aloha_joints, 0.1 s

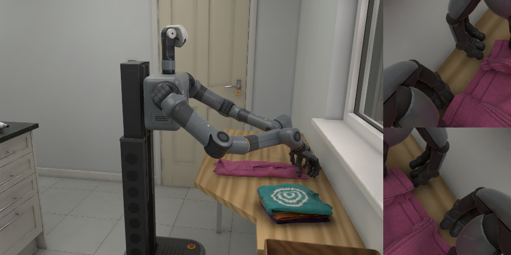R joints 47 28 -49 75 39 -54 23, 698 -64 22, 1 0 -100, 90 44 1, 37, tips 16 20 124, 26 74 125, 6 74 125, -15 74 121. L joints 50 32 -57 77 40 -52 33, 695 61 21, 0 -1 -100, -92 39 0, 37, tips 17 -20 124, 26 -74 125, 6 -74 125, -15 -74 121. Torso joints 639. Base. Camera 377 -1522 614, -14 96 -26, 99 14 0
[0.877, 0.551, -0.998, 1.342, 0.705, -0.906, 0.575, 0.39, 0.017, -0.020, 0.124, 0.026, -0.074, 0.125, 0.006, -0.074, 0.125, -0.015, -0.074, 0.121, 0.816, 0.489, -0.861, 1.317, 0.684, -0.943, 0.398, 0.39, 0.016, 0.020, 0.124, 0.026, 0.074, 0.125, 0.006, 0.074, 0.125, -0.015, 0.074, 0.121, 0.639, 0.000, 0.000, 0.000]

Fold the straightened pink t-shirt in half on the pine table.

[0.876, 0.547, -0.999, 1.335, 0.703, -0.901, 0.574, 0.39, 0.017, -0.020, 0.124, 0.026, -0.074, 0.125, 0.006, -0.074, 0.125, -0.015, -0.074, 0.121, 0.815, 0.486, -0.863, 1.310, 0.683, -0.937, 0.397, 0.39, 0.017, 0.020, 0.124, 0.026, 0.074, 0.125, 0.006, 0.074, 0.125, -0.015, 0.074, 0.121, 0.639, 0.000, 0.000, 0.000]
